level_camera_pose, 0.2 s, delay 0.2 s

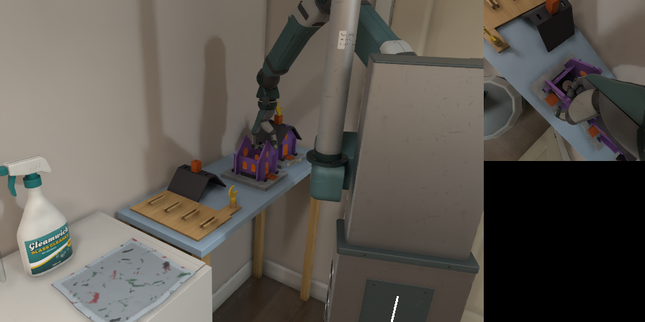R 119 476 1225, 54 78 -30, -70 62 36, 16, tips 18 39 124, 23 70 94, 5 72 100. Base. Camera 582, 1 40 92, 100 -2 0
R530619556554578470430562536016t500500500i500500500m500500500 B500500500

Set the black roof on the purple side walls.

R529615556554578470430562536029t498487501
